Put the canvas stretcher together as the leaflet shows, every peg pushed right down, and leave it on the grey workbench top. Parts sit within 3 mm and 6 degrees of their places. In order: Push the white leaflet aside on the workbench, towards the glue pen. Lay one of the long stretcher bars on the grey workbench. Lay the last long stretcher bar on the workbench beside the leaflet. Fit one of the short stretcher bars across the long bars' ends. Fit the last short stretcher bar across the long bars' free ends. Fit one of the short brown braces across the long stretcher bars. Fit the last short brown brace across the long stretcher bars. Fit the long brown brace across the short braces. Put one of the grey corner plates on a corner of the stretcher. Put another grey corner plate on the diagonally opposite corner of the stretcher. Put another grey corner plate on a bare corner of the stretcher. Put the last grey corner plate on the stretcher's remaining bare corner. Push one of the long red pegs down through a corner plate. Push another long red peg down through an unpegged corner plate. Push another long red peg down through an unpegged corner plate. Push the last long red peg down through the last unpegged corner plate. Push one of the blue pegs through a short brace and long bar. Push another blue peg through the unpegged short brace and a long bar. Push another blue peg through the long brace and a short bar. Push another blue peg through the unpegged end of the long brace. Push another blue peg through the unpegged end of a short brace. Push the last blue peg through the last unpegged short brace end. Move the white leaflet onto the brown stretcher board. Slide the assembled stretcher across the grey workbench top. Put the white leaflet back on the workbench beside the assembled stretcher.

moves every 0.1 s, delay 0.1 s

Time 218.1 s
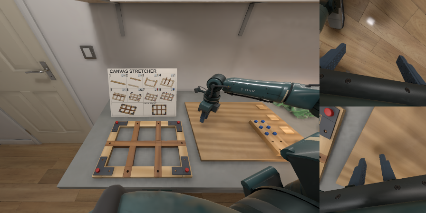C539 R562610349500600499572500570030e612543298 L413739191500600500406500465110e415609184 E480539

R551500489
R551500489
R549500490
R550500489
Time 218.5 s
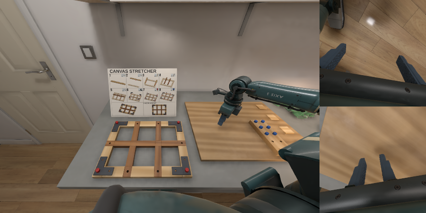C539 R584610344500600499572500570030e621543283 L413739191500600500406500465110e415609184 E480539

R551500489
R550500489e508501472
R550500489e506503474
R550500489e505502477
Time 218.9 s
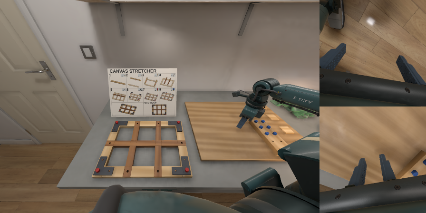C539 R606610339500600499572500570030e626542270 L413739191500600500406500466110e415609184 E480539

R551500489e503501480
R549500490e503502484
R544500491
R536501492
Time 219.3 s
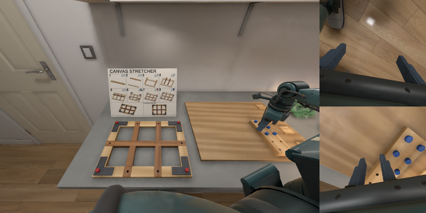C539 R627610334500600499572501570030e628543261 L413739191500600500406500465110e415609184 E480539

R525502495
R515502497
R507501498
hold
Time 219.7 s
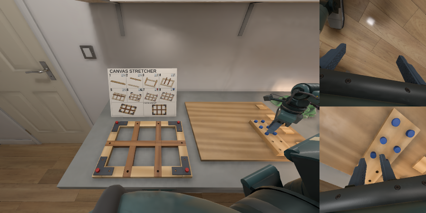C539 R636611332500600499572500570030e629543259 L413739191500600500406500465110e415609184 E480539

hold
hold
R500507500
R500515500
R500518501
